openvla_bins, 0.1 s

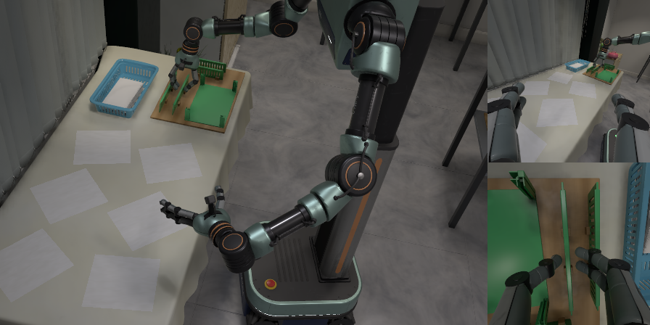R -234 -286 2091, -25 78 58, -95 -31 -1, 20, tips 0 -19 146, 12 18 146, -12 18 146. L -129 91 1400, -49 -45 75, 87 -27 41, 126, tips 0 75 145, 12 -74 147, -12 -74 147. Base. Camera 2064, 11 -72 -68

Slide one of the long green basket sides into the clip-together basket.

127 131 132 128 128 128 40 128 128 128 128 128 128 128 128 128 128 128 128 128 128 128 255 128 128 128 128 128 128 128 128 128 128 128 128
